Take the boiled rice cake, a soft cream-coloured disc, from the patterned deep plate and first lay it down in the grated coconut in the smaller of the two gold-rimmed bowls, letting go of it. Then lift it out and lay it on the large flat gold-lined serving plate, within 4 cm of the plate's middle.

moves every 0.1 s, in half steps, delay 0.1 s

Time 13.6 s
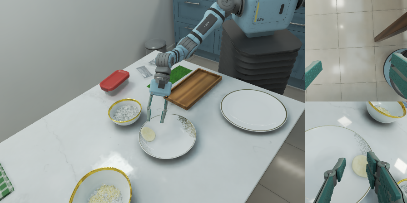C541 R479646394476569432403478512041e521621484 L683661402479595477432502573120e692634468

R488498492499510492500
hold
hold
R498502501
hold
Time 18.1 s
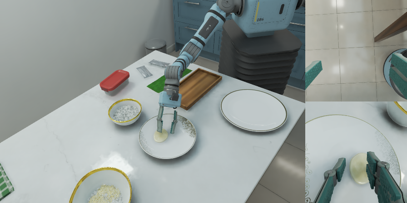C541 R489660391478567429406467498041e526630486 L683661402479595478432502573120e691634468

hold
R499506498
R498512496500500500491
R495510498498504496500
R491508500498506495486
R489506500
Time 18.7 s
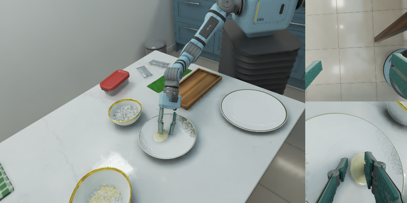C541 R488661391478567429405468499030e526630486 L683661402479595478432502573120e692634468

R491504500500502500491
R490502498500506496500
R490498498498510490497
R493498499495514485500
R496498500495516483497
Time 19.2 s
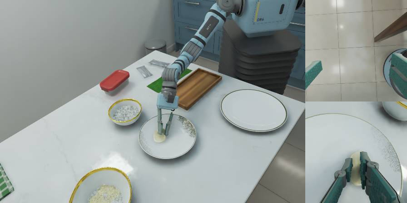C541 R486661390478567429404474505015e526628485 L683661402479595478432502573120e691634468

R496498500495516483500
R496498500496514486507
R502502499501500502500
R506504499505484517500
R504506500507478521500
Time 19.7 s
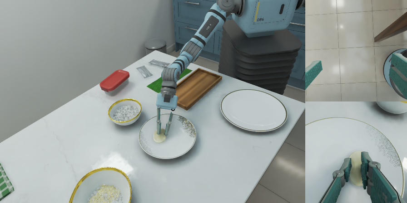C541 R486661390478567429403481513019e526628484 L683661402479595478432502573120e691634468

R503504501506482519500
R503504501506484519500
R501504502506482519494
R498504501506480519500
R495504502507480521500
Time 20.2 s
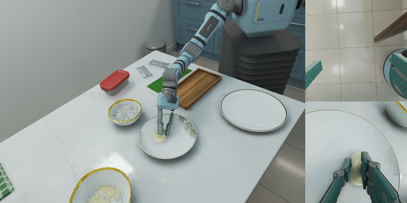C541 R486662390478567429408462494015e526629485 L683661402479595478432502573120e691634468

R494504501508480523500
R493506499508478523493
R493508499506478524500
R495504498505480522500
R497502499504488514500
